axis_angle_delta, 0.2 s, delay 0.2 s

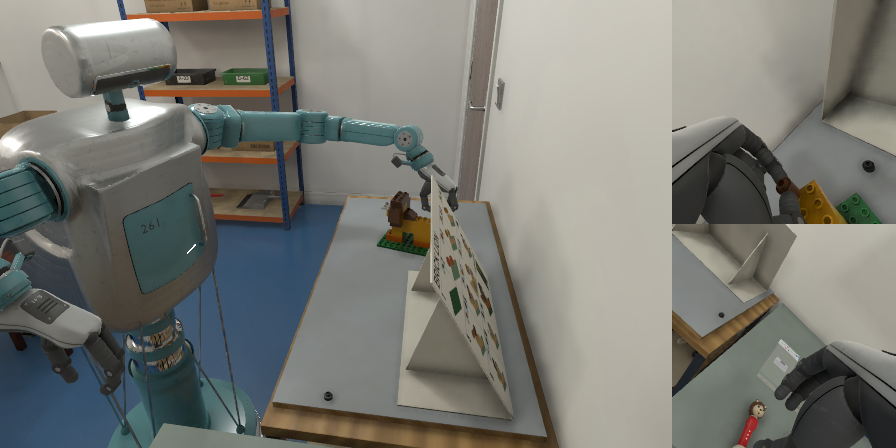R 372 -371 223, 1 0 -100, 97 26 0, 43, tips 15 18 124, 21 76 125, 4 76 126. L 631 462 114, 0 -18 -98, -100 1 0, 4, tips 18 -33 106, 18 -59 108, 6 -45 63. Base. Camera 858 -608 659, -39 79 -47, 90 43 -4

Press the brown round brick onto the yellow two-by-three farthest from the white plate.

right position: 0.0 0.0 0.0; gripper: 4.4; thumb: 0.0 0.0 0.0; index: 0.0 0.1 0.0; middle: 0.0 0.0 0.0
left position: 0.1 0.1 -0.6; rotation: -0.47 -0.88 0.00 1.5; gripper: 0.0; thumb: 0.0 -0.3 -0.2; index: 0.1 0.6 -0.3; middle: 0.0 0.0 0.0
base: 0.0 0.0 0.0
